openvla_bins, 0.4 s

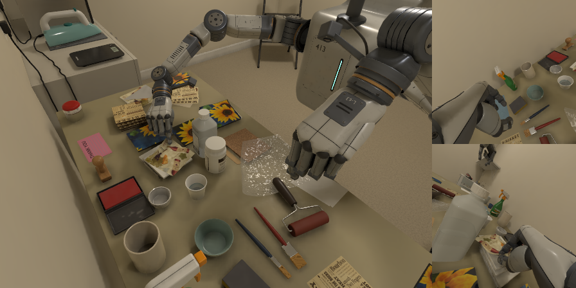R -147 -13 813, 12 97 23, -3 23 -97, 0, tips 13 39 125, 17 51 126, 6 43 69, -10 41 62, -21 40 56. L 143 37 416, -2 70 71, 82 -40 41, 14, tips 15 -26 124, 15 -67 126, 6 -44 74, -10 -40 66, -21 -39 60. Camera 1335, 0 -73 -68

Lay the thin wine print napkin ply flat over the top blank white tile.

127 125 132 129 124 125 1 128 128 128 128 128 128 128 128 128 128 128 128 128 128 128 128 128 128 128 128 128 39 128 128 128 128 128 128 128 128 128 128 128 128 128 128 128
